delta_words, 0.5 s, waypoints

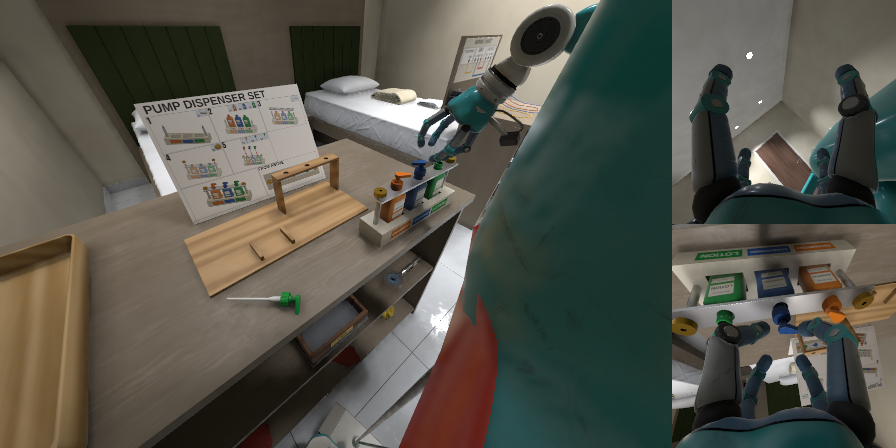R 215 201 478, -41 88 24, -89 -44 12, 45, tips 0 -29 123, 29 0 123, 0 29 123, -29 0 123. L -185 -281 -72, 81 -57 -12, -3 17 -98, 126, tips 0 73 123, 73 0 123, 0 -73 123, -73 0 123. Base. Head -52 41. Camera 1179, 0 66 75, 100 0 0

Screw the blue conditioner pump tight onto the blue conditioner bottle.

R left 7 away 4 tipaway 9 ccw 47 tipright 21t500501500i500500500m500500500r501500500 B500500500 E501500
